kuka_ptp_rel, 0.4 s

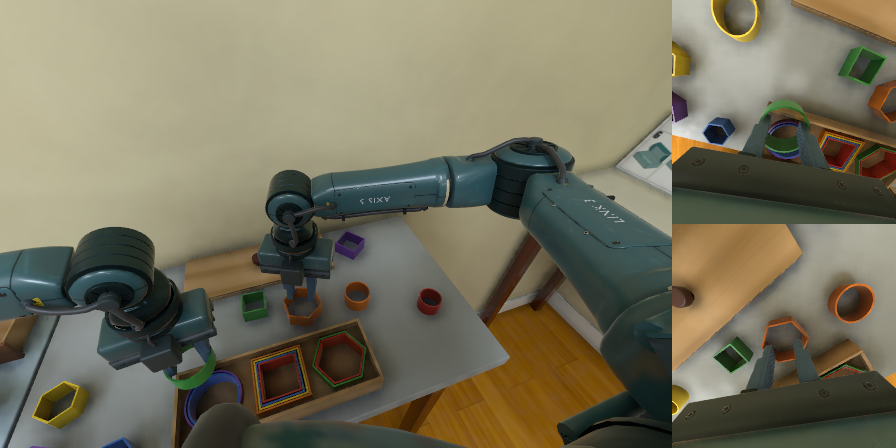R joints 81 27 -93 101 -99 84 -80, 428 -69 57, 0 1 -100, -43 -90 -1, 26. L joints 90 38 -101 124 -98 81 -89, 352 112 80, 4 0 -100, 7 -100 0, 37. Torso joints 386. Base. Camera 109 -27 501, 71 -24 -66, -32 -95 0

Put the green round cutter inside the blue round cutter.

L: PTP_REL {A1 -1.76, A2 -3.01, A3 -0.54, A4 5.68, A5 -3.11, A6 0.43, A7 10.05}
L: GRIP(42.0)
